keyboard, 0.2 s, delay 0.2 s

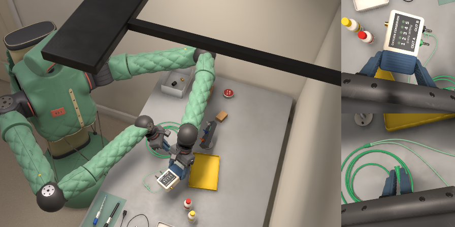R 3 1577 995, 51 86 -5, -11 1 -99, 9. L 47 1492 817, -19 93 -33, -69 11 72, 69. Camera 1630, 1 79 61, 100 -1 0

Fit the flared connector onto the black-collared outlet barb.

R> a15 r11 s33 i3 e8 l2 x9 L> x10
